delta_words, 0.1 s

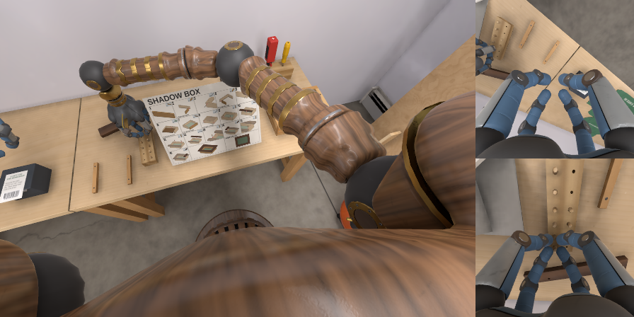R -413 663 445, 1 100 0, -90 1 43, 17, tips 0 -18 179, 18 0 178, 0 19 179, -18 0 178. L -611 404 228, 0 100 0, 11 0 -99, 28, tips 0 23 179, 23 0 178, 0 -24 179, -24 0 179. Base. Camera 743, 0 91 42, 100 0 0

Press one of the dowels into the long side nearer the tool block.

R down 4 tipaway 0 open 1t500500500i500500500m500500500r500500500 L right 0 close 1t500500500i501500500m500500500r500500500 B500500500
